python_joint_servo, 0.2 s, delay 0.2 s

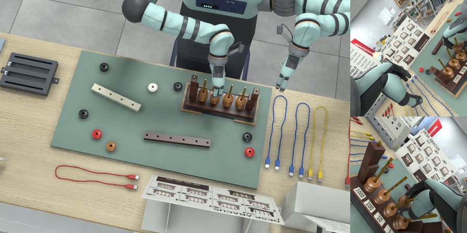R joints 134 41 -89 109 107 -91 120, 496 44 980, 0 0 -100, 99 12 0, 26, tips 13 19 104, 18 58 105, 3 57 105. L joints 121 95 -66 121 128 -99 78, 475 244 1088, 0 0 -100, -98 17 0, 50, tips 13 -8 104, 17 -70 106, 3 -70 105. Torso joints 131. Base. Camera 1327 0 2583, -40 -5 -92, -18 98 3
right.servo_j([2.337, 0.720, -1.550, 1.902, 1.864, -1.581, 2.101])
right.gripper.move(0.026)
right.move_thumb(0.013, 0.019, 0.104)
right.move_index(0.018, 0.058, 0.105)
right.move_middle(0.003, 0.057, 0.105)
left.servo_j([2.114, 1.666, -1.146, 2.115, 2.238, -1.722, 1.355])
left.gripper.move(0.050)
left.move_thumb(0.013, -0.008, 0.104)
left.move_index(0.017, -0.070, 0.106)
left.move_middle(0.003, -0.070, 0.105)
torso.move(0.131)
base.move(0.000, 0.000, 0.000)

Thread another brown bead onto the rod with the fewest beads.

right.servo_j([2.317, 0.712, -1.563, 1.916, 1.829, -1.569, 2.120])
right.gripper.move(0.012)
right.move_thumb(0.014, 0.030, 0.102)
right.move_index(0.018, 0.051, 0.103)
right.move_middle(0.004, 0.053, 0.104)
left.move_thumb(0.013, -0.007, 0.105)
